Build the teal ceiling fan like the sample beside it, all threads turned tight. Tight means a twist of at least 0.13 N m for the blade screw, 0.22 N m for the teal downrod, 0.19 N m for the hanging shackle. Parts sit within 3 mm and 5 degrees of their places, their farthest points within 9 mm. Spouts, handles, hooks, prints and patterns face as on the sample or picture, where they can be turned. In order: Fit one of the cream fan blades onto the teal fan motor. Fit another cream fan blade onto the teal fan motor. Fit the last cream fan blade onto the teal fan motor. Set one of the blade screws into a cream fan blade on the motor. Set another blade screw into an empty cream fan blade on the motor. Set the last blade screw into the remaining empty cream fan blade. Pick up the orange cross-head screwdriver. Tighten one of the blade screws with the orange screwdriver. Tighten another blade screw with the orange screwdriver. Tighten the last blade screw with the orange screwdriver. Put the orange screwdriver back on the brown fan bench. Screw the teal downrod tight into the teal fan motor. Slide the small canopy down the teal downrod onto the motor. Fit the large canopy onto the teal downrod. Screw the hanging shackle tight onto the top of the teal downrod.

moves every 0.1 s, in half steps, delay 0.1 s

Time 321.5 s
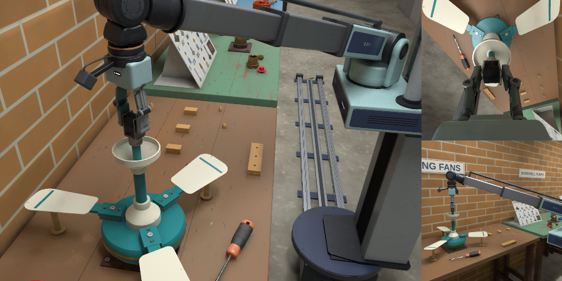C533 R464598412500600500419500559039e482547428

hold
R500500502500500500515
hold
hold
R500500500
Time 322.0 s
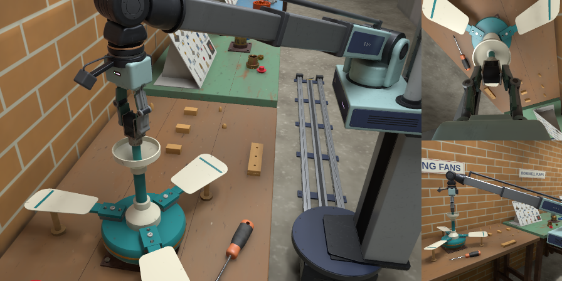C533 R464598412500600500419500559042e482547428

hold
hold
R500500500500492500500
R500500500500474500500
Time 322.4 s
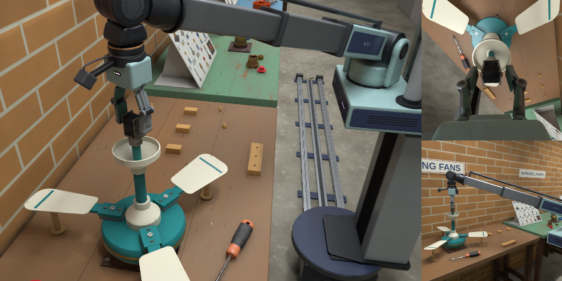C533 R464598412500600500419500559054e482547428

R500500500500444500500
R500500500500410500500
R500500500500384500500
R500500500500370500500
